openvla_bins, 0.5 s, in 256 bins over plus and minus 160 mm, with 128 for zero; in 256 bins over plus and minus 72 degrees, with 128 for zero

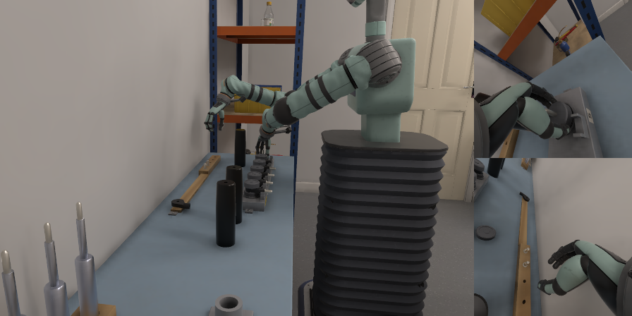R -90 -125 1591, -1 97 25, -75 16 -64, 34, tips 13 16 105, 18 62 105, 3 63 105. L 116 -11 1623, -1 97 25, 37 24 -90, 43, tips 13 -11 105, 18 -67 106, 3 -67 106. Base. Camera 451, 1 -97 -25

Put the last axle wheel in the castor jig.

128 128 128 128 128 128 107 128 128 128 128 128 128 128 128 128 128 132 129 128 128 128 89 127 127 128 128 128 128 128 128 128 128 128 128
